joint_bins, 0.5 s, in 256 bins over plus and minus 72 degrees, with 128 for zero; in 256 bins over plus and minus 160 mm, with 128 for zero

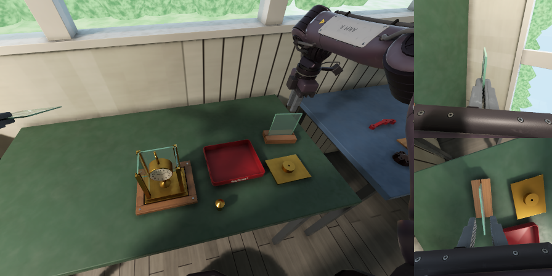R joints 114 28 -142 45 -75 43 -160, 626 -401 185, 0 0 -100, -99 12 0, 24. L joints 148 108 -118 134 -67 -24 24, 498 393 332, 88 7 -47, 47 3 88, 2. Torso joints 692. Base. Head -8 48. Camera 134 -10 602, 67 -10 -74, -14 -99 0

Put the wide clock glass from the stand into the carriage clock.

124 129 130 129 132 125 130 55 128 128 128 128 128 128 128 7 128 128 128 128 128 128
